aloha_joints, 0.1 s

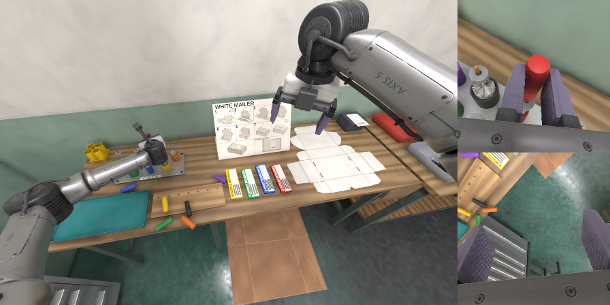R joints 110 5 -87 61 -75 103 -121, 582 19 491, 0 0 -100, 0 -100 0, 94. L joints 40 62 -53 91 -2 -79 -85, 570 597 191, 48 80 -35, 86 -52 -1, 20. Torso joints 395. Camera 230 33 740, 59 27 -76, 42 -91 0
[0.691, 1.086, -0.923, 1.580, -0.040, -1.381, -1.478, 0.22, 1.913, 0.085, -1.513, 1.071, -1.307, 1.805, -2.114, 1.00, 0.395]

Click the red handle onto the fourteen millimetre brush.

[0.686, 1.078, -0.926, 1.566, -0.037, -1.373, -1.479, 0.11, 1.913, 0.085, -1.513, 1.071, -1.307, 1.805, -2.114, 1.00, 0.395]
